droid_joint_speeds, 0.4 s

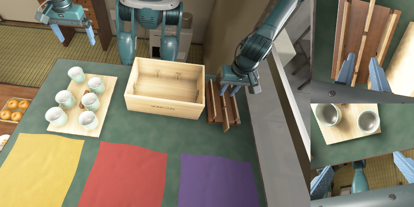R joints 88 59 -101 126 -98 81 -112, 357 -216 928, 0 0 -100, 0 -100 0, 110. L joints 76 63 -102 92 -98 66 -146, 448 368 826, 0 0 -100, 4 -100 0, 27. Torso joints 422. Base. Camera 847 132 1342, -52 -5 -85, -12 99 2

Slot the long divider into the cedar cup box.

[0.00, 0.00, 0.00, 0.00, 0.00, 0.00, 0.00, 0.00, -0.04, -0.02, -0.01, -0.04, -0.01, -0.04, -0.01, 0.75, 0.000, 0.000, 0.000, 0.000]
